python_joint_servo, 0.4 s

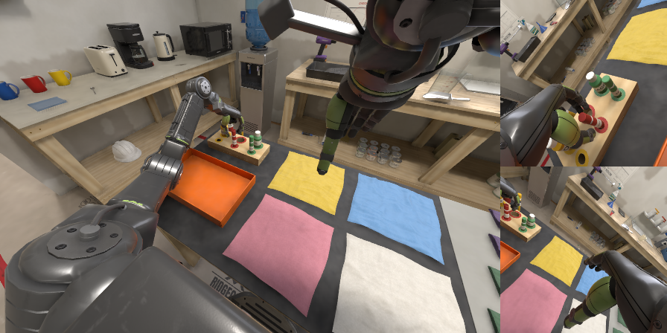R joints 127 13 -79 107 -87 101 -85, 360 34 343, 0 0 -100, 100 0 0, 96, tips 15 -12 123, 21 106 124, 4 106 125, -13 107 122, -28 104 102. L joints 54 38 -6 68 55 -91 -33, 591 407 115, 0 0 -100, -87 49 0, 37, tips 15 -21 125, 24 -73 125, 6 -73 126, -10 -40 66, -22 -39 59. Torso joints 368. Base. Head 30 45. Camera 94 42 520, 62 35 -71, 49 -87 0
right.servo_j([2.212, 0.228, -1.377, 1.875, -1.517, 1.756, -1.488])
right.gripper.move(0.096)
right.move_thumb(0.015, -0.012, 0.123)
right.move_index(0.021, 0.106, 0.124)
right.move_middle(0.004, 0.106, 0.125)
right.move_ring(-0.013, 0.107, 0.122)
right.move_little(-0.028, 0.104, 0.102)
left.servo_j([0.936, 0.666, -0.113, 1.180, 0.962, -1.596, -0.577])
left.gripper.move(0.037)
left.move_thumb(0.015, -0.021, 0.125)
left.move_index(0.024, -0.073, 0.125)
left.move_middle(0.006, -0.073, 0.126)
left.move_ring(-0.010, -0.040, 0.066)
left.move_little(-0.022, -0.039, 0.059)
torso.move(0.368)
base.move(0.000, 0.000, 0.000)
head.move(0.515, 0.783)

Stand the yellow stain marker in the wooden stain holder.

left.servo_j([0.991, 0.670, -0.124, 1.172, 0.962, -1.636, -0.564])
left.gripper.move(0.042)
left.move_thumb(0.015, -0.018, 0.125)
left.move_index(0.024, -0.075, 0.125)
left.move_middle(0.006, -0.075, 0.126)
left.move_little(-0.021, -0.039, 0.059)
